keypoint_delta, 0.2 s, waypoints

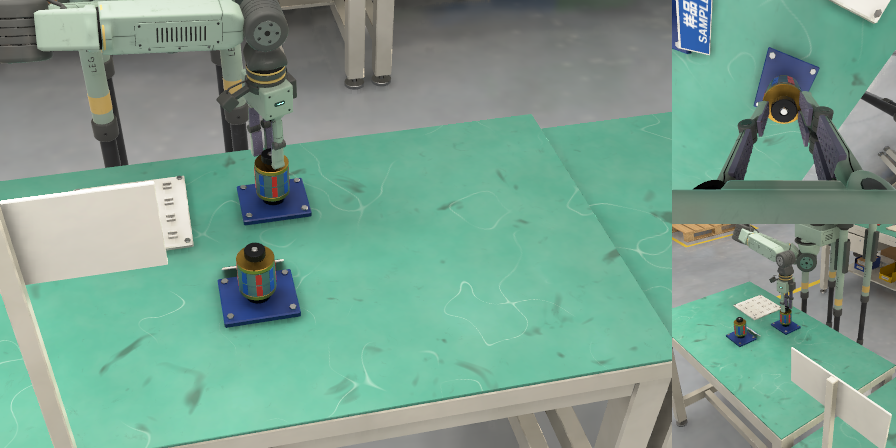R -115 969 1276, 0 100 0, -52 0 86, 38. Base. Camera 1088, 0 67 75, 100 0 0

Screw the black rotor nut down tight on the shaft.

R500500500518500517483500483 B500500500
